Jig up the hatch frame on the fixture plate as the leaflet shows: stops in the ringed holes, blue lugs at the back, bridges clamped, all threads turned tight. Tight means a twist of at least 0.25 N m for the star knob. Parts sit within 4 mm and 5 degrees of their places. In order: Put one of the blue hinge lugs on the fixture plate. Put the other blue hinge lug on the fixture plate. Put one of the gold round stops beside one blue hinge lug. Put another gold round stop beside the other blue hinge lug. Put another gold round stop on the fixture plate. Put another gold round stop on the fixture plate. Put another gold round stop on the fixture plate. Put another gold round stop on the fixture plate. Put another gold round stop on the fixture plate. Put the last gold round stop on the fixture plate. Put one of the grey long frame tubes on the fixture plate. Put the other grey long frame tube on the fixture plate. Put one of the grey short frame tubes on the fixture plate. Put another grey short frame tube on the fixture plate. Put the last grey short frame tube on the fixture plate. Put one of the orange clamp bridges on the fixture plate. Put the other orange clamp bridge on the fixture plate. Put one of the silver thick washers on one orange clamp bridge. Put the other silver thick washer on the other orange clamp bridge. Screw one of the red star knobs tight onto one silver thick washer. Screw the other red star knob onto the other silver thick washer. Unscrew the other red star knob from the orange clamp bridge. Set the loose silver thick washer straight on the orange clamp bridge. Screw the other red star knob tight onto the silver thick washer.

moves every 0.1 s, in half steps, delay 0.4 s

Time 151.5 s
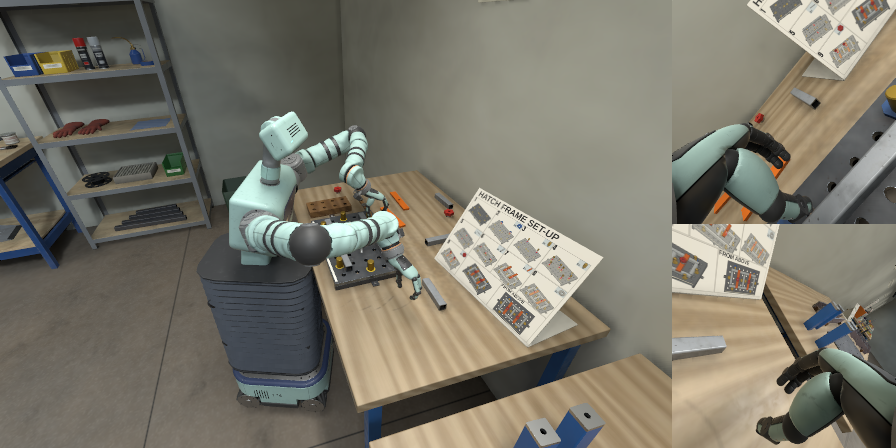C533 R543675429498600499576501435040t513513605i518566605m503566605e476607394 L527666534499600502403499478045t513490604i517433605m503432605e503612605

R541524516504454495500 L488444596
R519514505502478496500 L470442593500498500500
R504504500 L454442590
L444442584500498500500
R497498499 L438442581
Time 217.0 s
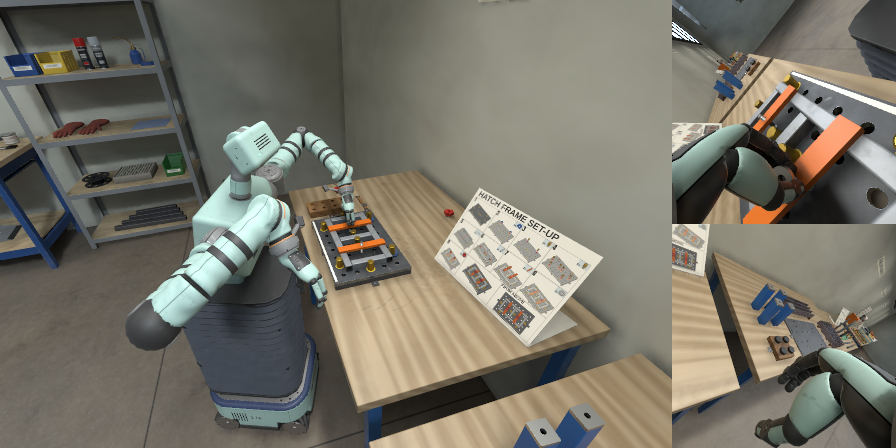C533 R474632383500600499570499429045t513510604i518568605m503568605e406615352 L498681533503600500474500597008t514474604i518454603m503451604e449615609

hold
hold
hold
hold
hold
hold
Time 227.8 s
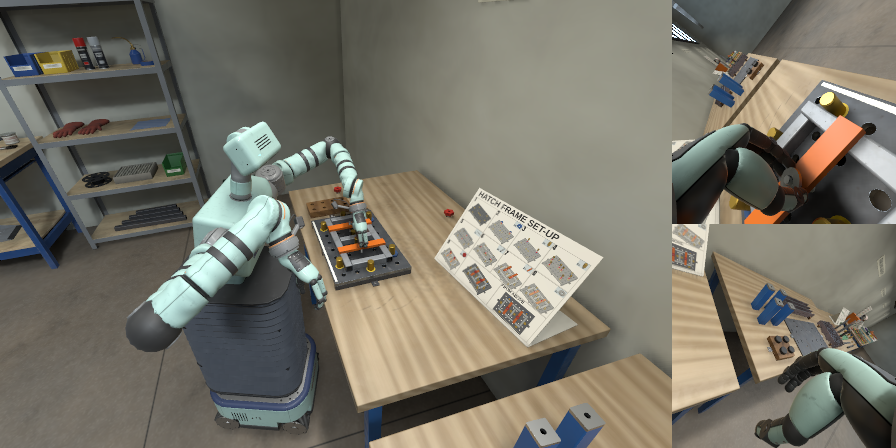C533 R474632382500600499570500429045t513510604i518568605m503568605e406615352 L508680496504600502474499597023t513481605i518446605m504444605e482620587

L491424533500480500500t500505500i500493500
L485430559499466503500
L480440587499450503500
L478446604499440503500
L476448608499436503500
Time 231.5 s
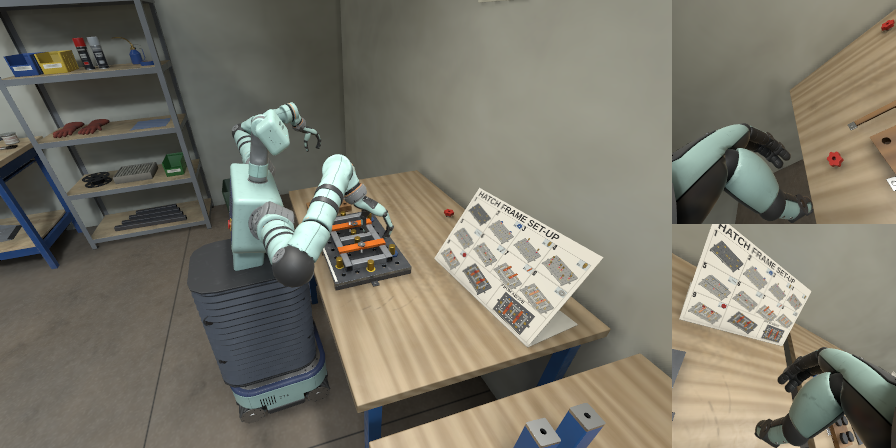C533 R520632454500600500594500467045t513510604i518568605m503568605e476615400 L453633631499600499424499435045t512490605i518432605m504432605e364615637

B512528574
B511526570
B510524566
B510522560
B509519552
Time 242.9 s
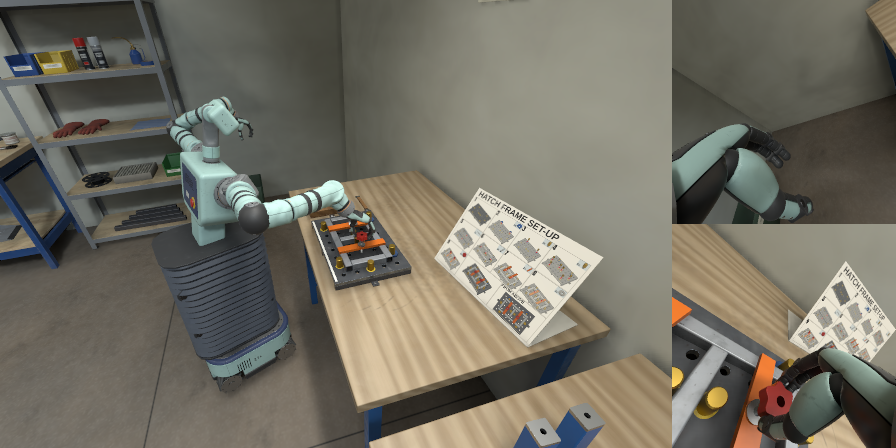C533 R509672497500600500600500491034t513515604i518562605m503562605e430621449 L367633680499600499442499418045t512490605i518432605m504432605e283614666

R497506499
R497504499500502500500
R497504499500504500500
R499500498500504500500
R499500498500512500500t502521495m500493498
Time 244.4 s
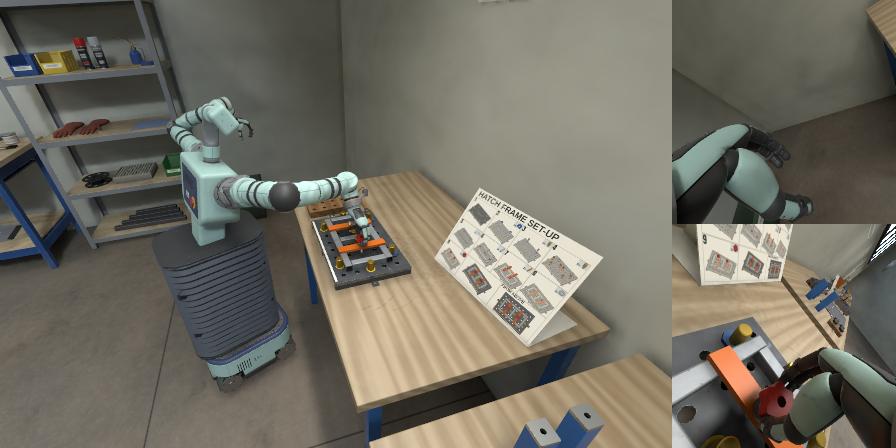C533 R509675496499600501520501402034t511515604i518561605m503562605e454612468 L367633680499600499442499418045t512490605i518432605m504432605e283614665

R497500499498616501500
R497500499500616500500t504521495
R498500501502618499500
R498500501500610500500
R499500498500568500500
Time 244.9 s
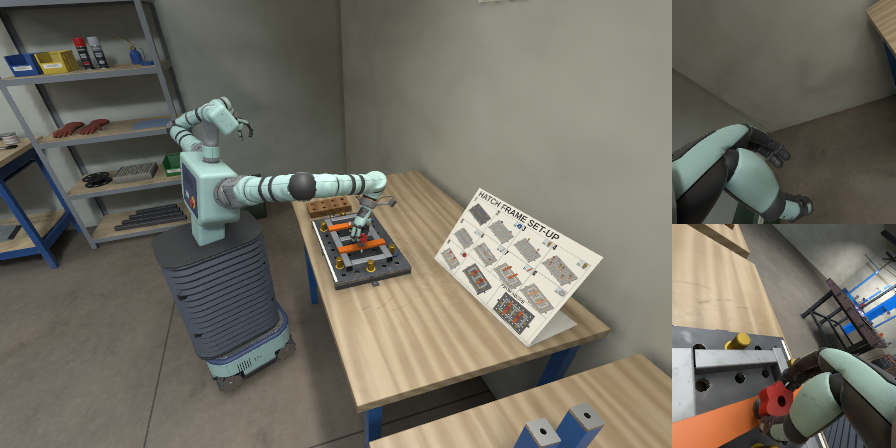C533 R509675496500600501420500440034t511515604i518562605m503563605e464614481 L367633680499600499442499418045t512490605i518432605m504432605e283614665

hold
hold
hold
R501498502500500500500t502515497i499490498m501494499
R499496503t500505500i500496500m500498500
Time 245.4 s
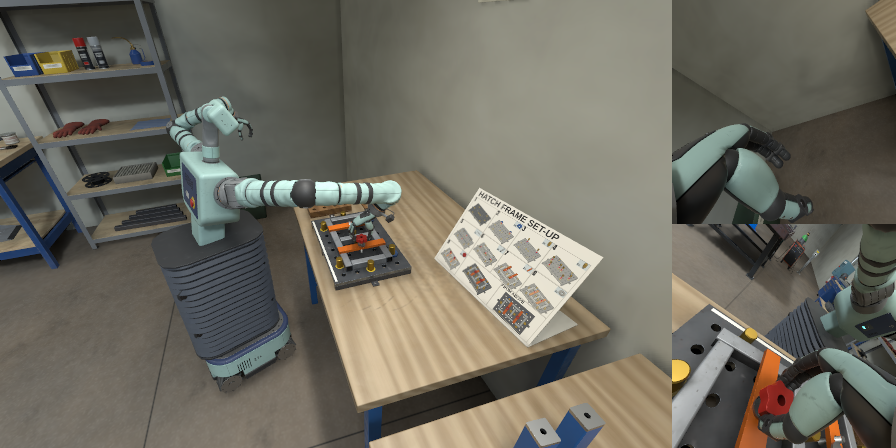C533 R509675496501600501400501510034t513516604i518562605m503563605e464618479 L367633680499600499442499418045t512490605i518432605m504432605e283614665

R489496504t500499500i500501500m500501500
R479498500500498500500t499499500i500501500
R474498483500486500500t499500500i500503500m500503500
R469496465500472500500t500503500i500504500m500503500
R458496466501464502500t501502500i500506500m500506500
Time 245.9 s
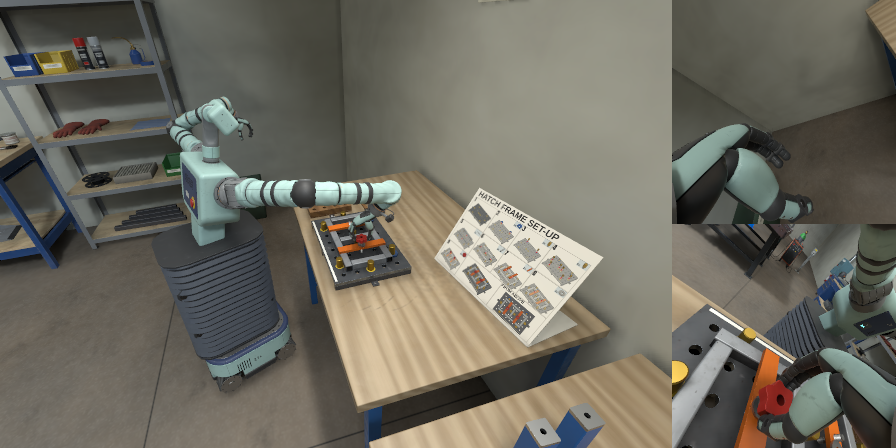C533 R508675496501600500400501509037t514513605i518562605m504563605e463618478 L367633680499600499442499418045t512490605i518432605m504432605e283614665

R451496482501462502500
R455496509500464500500t498506500i500504500m500504500
R468496532500464500500t495506500
R494496542501462502500t491504500
R522498543501460502500t489498500
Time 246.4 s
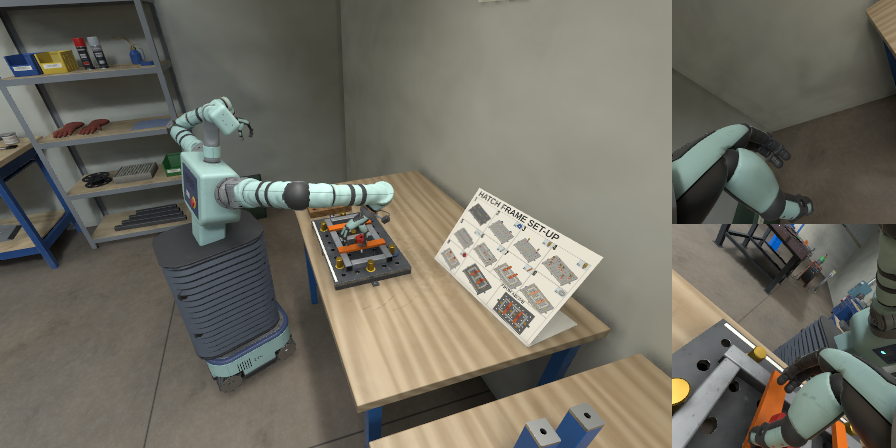C533 R500675490500600500401501485052t517504604i518568605m504569605e457615470 L367633680499600499442499418045t512490605i518432605m504432605e283615665

R543502524500460500500t490491500e533494546
R552502498500462500500t495487500
R545498474500464500500t500488500
R533498456500464500500t504491500
R514496448499464498500t506496500
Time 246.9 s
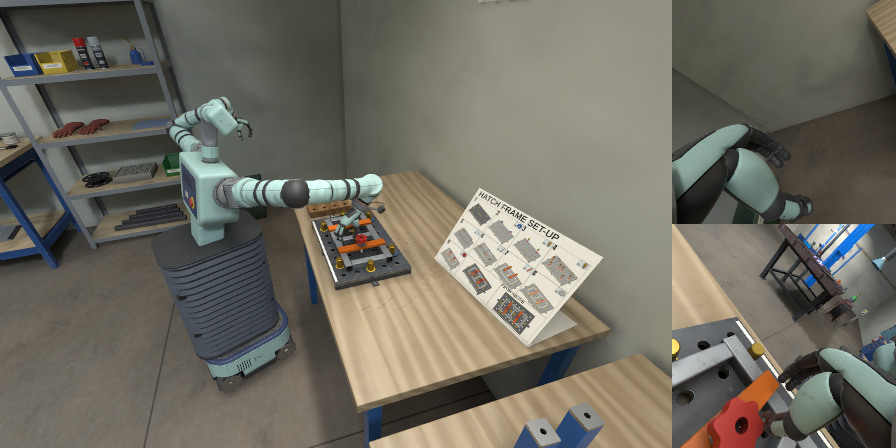C533 R502675498500600501414500449042t507515604i518570605m503570605e460614475 L367633681499600499442499418045t512490605i518432605m504432605e284614666

R498496448499464498500t508500501
R475498456500464500500t506504500
R459496473500462500500t502507500
R457496501500462500500t497509500
R466498529500464500500t491508501
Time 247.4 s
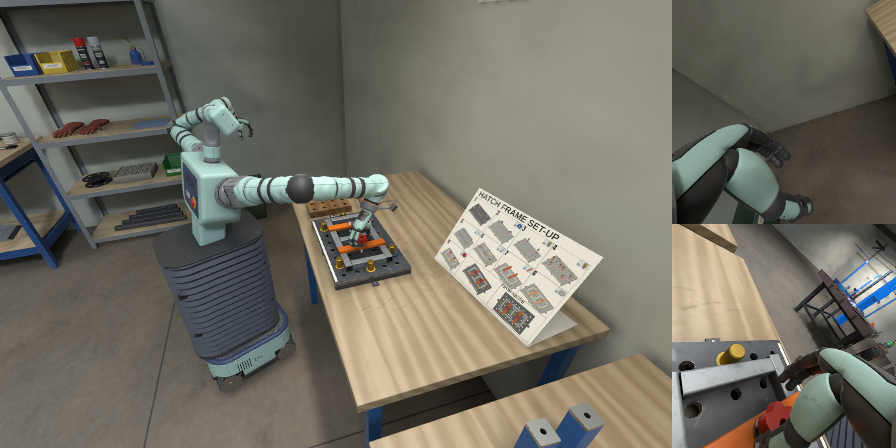C533 R508675488500600500434500425058t512500604i518570605m504570605e460613475 L367633680499600499442499418045t512490605i518432605m504432605e283615665

R487498546500462500500t488501501
R512500550498460501500t489494501
R538500538498462501500t492488500
R551500522500464500500t498485500
R554500497500464500500t505488500
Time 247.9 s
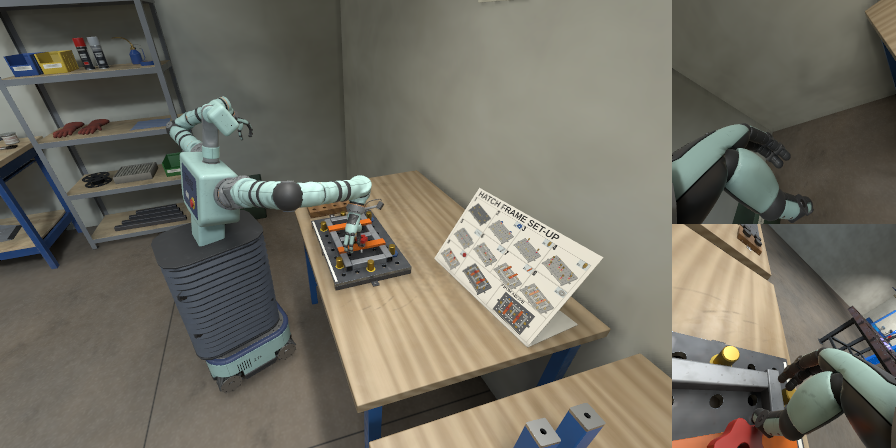C533 R501675488500600501463501407038t516520604i518570605m504570605e453612467 L367633680499600499442499418045t512490605i518432605m504432605e283615665

R548498475502464499500t509493501
R530498460502464499500t510499501
R512498452501464497500t509503501
R489498456501464497500t504507501
R468498468500464500500t498509500
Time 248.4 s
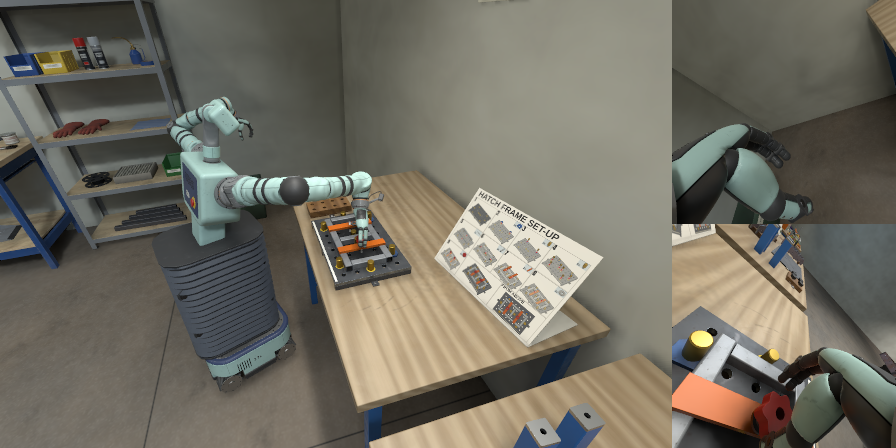C533 R513676492499600500498500400057t506501603i518570605m504570605e457612471 L367633681499600499442499418045t512490605i518432605m504432605e283615666

R459498496500462500500t494509501
R456500525500462500500t488504500
R474500544500462500500t489494501
R499502556500460500500t488486501
R523502556500462500500t494482501
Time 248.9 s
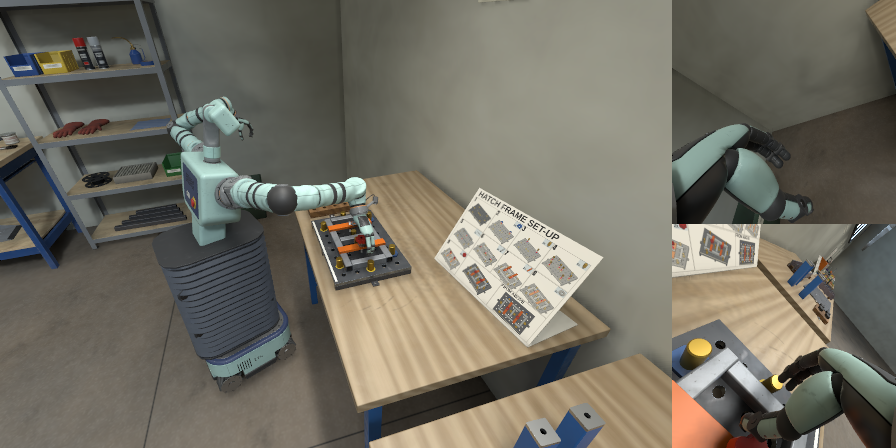C533 R511675483500600500531500405042t525515604i518570605m504570605e446614460 L368633680499600499442499418045t512490605i518432605m504432605e283615665

R542500545500464500500t502482500
R551498522500464500500t508490500
R550498499500464500500t511499501
R539498476502464499500t510505501
R522498458502464496500t506508501
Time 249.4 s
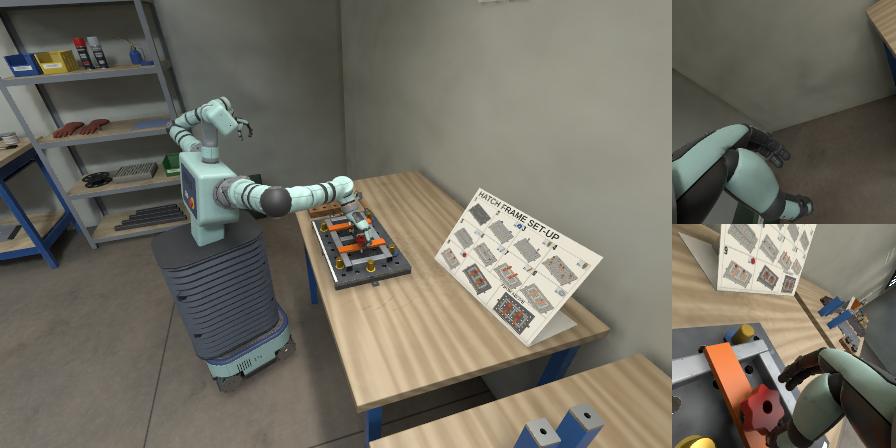C533 R512676495499600500563500422055t501502603i518570605m504570605e447614461 L367633680499600499442499418045t512490605i518432605m504432605e284614666

R494498457501464497500t500509500
R470500467502462499500t493509501e443518456
R454500487502462499500t488503501
R449502515500462500500t487494501
R452502541500462500500t489486501
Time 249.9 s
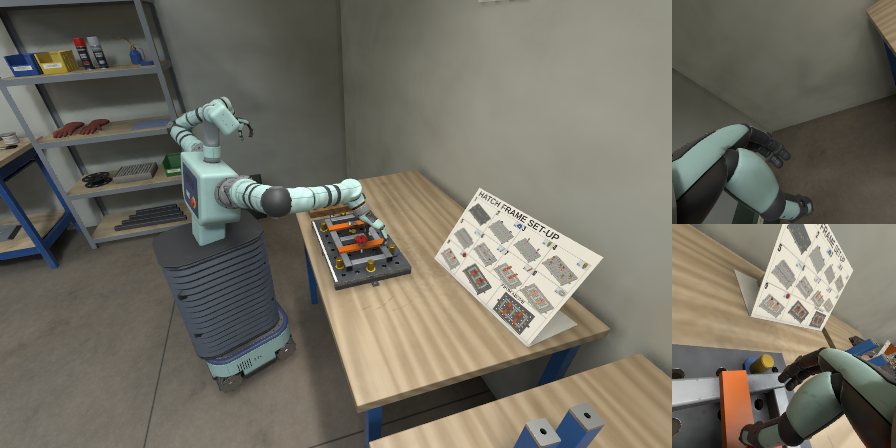C533 R521676490500600499585500448051t527507604i518570605m504570605e442614457 L367633681499600499442499418045t512490605i518432605m504432605e283615665

R461500557500464500500t495483501
R476498543501478502500t501485500
Rt503492500
R497498502502498499500t504500500
Rt504504500
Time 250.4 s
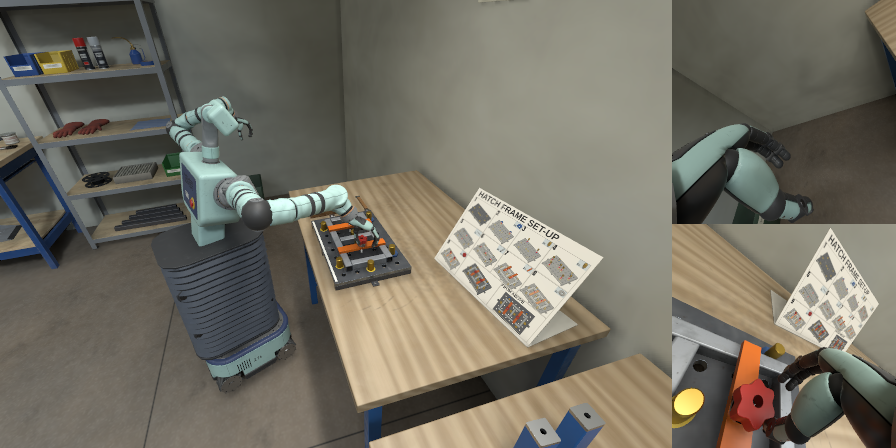C533 R510676494500600499598500480047t507510604i518570605m504570605e432618450 L367633680499600499442499418045t512490605i518432605m504432605e283614666

R498496497
Ri500497500m500497500
R500496500501504502500t501506500i500495500m500495500
R499498498501508502500t501506500i500495500
R499498498t500506500i500495500m500495500
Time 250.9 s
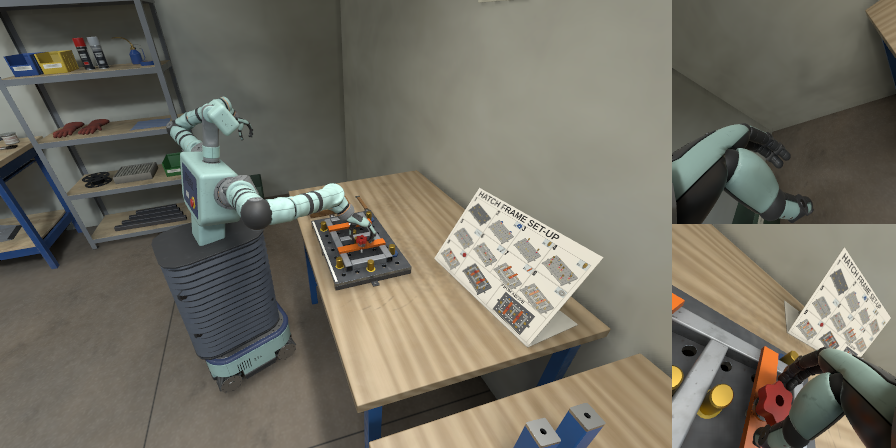C533 R509676496500600500599500483051t512507604i518570605m504570605e432618450 L367633680499600499442499418045t512490605i518432605m504432605e283614666

Rt500505500i500495500m500495500
Rt500499500i500495500m500495500
R499496498500502500500t500499500i500495500m500495500
Ri500501500m500495500
R497498499500506500500t500502500i500499500m500501500
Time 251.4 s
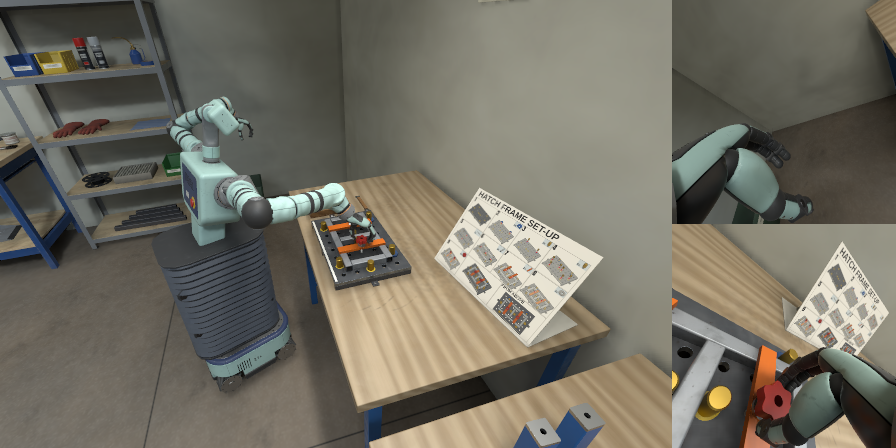C533 R509676496499600500598501480039t512512604i518564605m504564605e432617451 L367633680499600499442499418045t512490605i518432605m504432605e283614666

R496498500500536500500t501515498i499493498m500498499
R497496499500570500500t502526495i499484496m500494498
R498496501500584500500t503525495i499484496m500491497
R498498501500586500500t503527493i499482495m500490497
R499498498500588500500t505529491i499480494m500489496
